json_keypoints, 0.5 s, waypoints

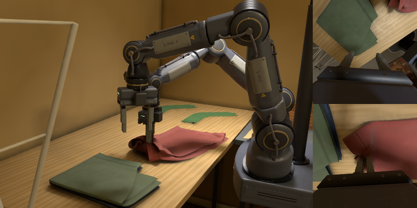R 502 88 81, 0 -1 -100, -9 -100 1, 8. L 441 341 211, 0 -1 -100, -77 -64 1, 68. Base. Camera 50 1183 507, 36 -91 -23, -93 -37 3
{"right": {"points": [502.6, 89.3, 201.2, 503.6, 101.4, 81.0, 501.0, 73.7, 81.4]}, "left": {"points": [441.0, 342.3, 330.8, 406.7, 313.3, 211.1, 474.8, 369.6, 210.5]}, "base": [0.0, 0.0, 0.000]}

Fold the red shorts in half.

{"right": {"points": [498.4, 34.1, 252.5, 499.5, 51.6, 133.2, 497.2, 27.6, 132.1]}, "left": {"points": [441.1, 342.1, 330.7, 406.8, 313.2, 210.9, 474.9, 369.6, 210.4]}}
